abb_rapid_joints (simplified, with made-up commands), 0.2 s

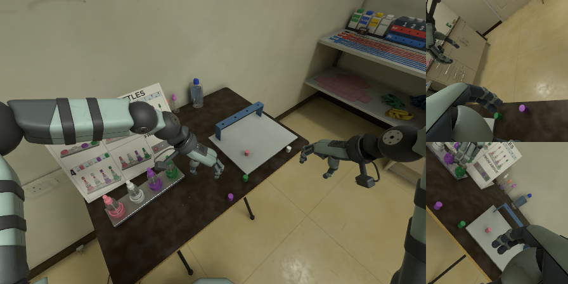R joints 144 -1 -49 120 -66 -10 -51, 437 -288 215, 0 1 -100, 78 63 0, 56, tips 12 5 105, 20 74 106, 5 74 105, -8 34 55. L joints 119 27 55 103 25 -30 -97, 446 23 167, 0 1 -100, 11 99 1, 52, tips 13 -7 104, 20 -71 105, 6 -72 105, -8 -34 56. Torso joints 665. Base. Head 0 48. Camera 133 0 660, 67 0 -75, 0 -100 0
T_ROB_R: MoveAbsJ [144.2,-1.5,-48.6,119.9,-65.6,-10.5,-50.7], v10, fine, tool0;
T_ROB_R: g_MoveTo 56.4;
T_ROB_R: Set_thumb [12.5,4.7,104.7];
T_ROB_R: Set_index [19.6,73.7,105.7];
T_ROB_R: Set_middle [5.2,73.7,105.1];
T_ROB_R: Set_ring [-8.3,34.1,55.4];
T_ROB_L: MoveAbsJ [119.0,27.1,55.3,103.3,25.5,-29.9,-96.7], v10, fine, tool0;
T_ROB_L: g_MoveTo 51.8;
T_ROB_L: Set_thumb [13.0,-7.2,104.2];
T_ROB_L: Set_index [19.7,-71.4,105.4];
T_ROB_L: Set_middle [5.5,-71.7,105.3];
T_ROB_L: Set_ring [-8.4,-34.1,55.6];
Set_torso [665.0];
Set_base [0.0,0.0,0.0];
Set_head [0.0,48.0];

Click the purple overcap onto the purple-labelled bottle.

T_ROB_R: MoveAbsJ [144.3,-1.5,-48.6,120.0,-65.6,-10.5,-50.8], v10, fine, tool0;
T_ROB_R: g_MoveTo 56.3;
T_ROB_R: Set_thumb [12.7,5.1,104.5];
T_ROB_R: Set_index [19.6,73.9,105.7];
T_ROB_R: Set_middle [5.5,73.5,105.0];
T_ROB_R: Set_ring [-8.3,34.1,55.2];
T_ROB_L: MoveAbsJ [110.7,20.3,56.1,99.2,23.3,-23.1,-97.0], v400, fine, tool0;
T_ROB_L: g_MoveTo 51.7;
T_ROB_L: Set_thumb [12.9,-7.0,104.2];
T_ROB_L: Set_index [20.2,-71.6,106.2];
T_ROB_L: Set_middle [5.7,-71.3,105.3];
T_ROB_L: Set_ring [-8.4,-33.8,55.2];
Set_base [-0.1,0.0,0.0];
